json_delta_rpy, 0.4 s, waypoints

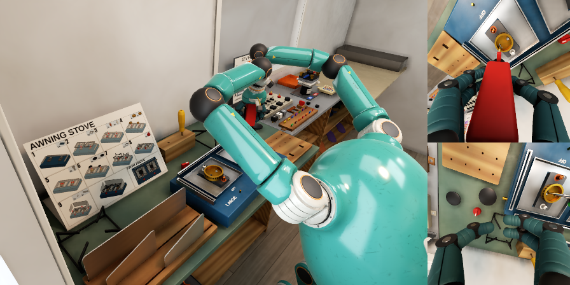R 597 -146 213, 1 0 -100, -48 87 0, 13, tips 0 -16 130, 12 15 130, -12 14 131. L 502 -30 234, 25 -18 -95, 56 83 -1, 35, tips 0 24 144, 12 -28 146, -12 -28 146. Base. Camera -137 725 752, 62 -56 -55, -64 -76 5

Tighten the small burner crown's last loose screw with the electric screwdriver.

{"right": {"position": {"x": -0.2, "y": 0.0, "z": 0.1}, "rotation": {"roll": 0.0, "pitch": -0.1, "yaw": 0.0}, "thumb": {"thumb_x": 0.0, "thumb_y": 0.8, "thumb_z": 0.0}, "index": {"index_x": 0.0, "index_y": 0.1, "index_z": -0.1}, "middle": {"middle_x": 0.0, "middle_y": 0.3, "middle_z": 0.1}}, "left": {"position": {"x": 2.9, "y": 0.2, "z": 1.1}, "grip": 0.16, "thumb": {"thumb_x": 0.0, "thumb_y": -34.5, "thumb_z": -16.4}, "index": {"index_x": 0.0, "index_y": 30.6, "index_z": -11.3}, "middle": {"middle_x": 0.0, "middle_y": 29.9, "middle_z": -11.3}}}
